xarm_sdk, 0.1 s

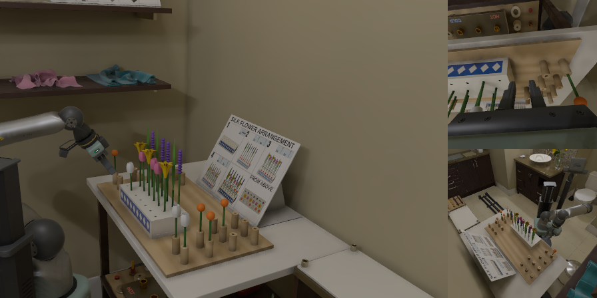R 372 -38 119, 37 -39 -85, 72 69 -1, 24. Camera -920 -733 670, 93 21 -31, 24 -97 4
arm.set_servo_cartesian([372.4, -38.3, 119.2, -179.6, 32.2, 134.1])
arm.set_gripper_position(188)

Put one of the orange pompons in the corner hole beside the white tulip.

arm.set_servo_cartesian([416.0, -7.0, 120.6, -179.9, 32.2, 134.2])
